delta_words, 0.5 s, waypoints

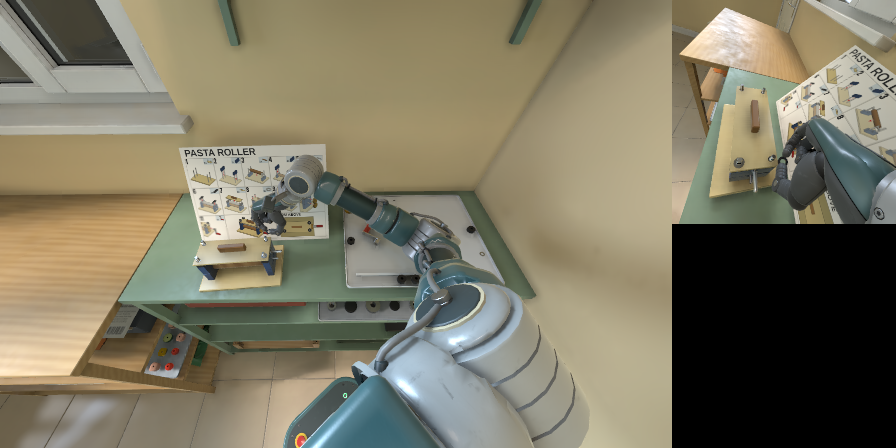R -186 494 380, -9 97 -22, -90 2 44, 4, tips 18 33 107, 18 58 108, 6 45 65, -11 42 57, -22 42 52. Base. Head -39 50. Camera 619, 0 77 64, 100 0 0

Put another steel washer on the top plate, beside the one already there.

R left 10 down 5 near 12 close 3t500504498i501496498m500500500r500500500l500500501 B500500500
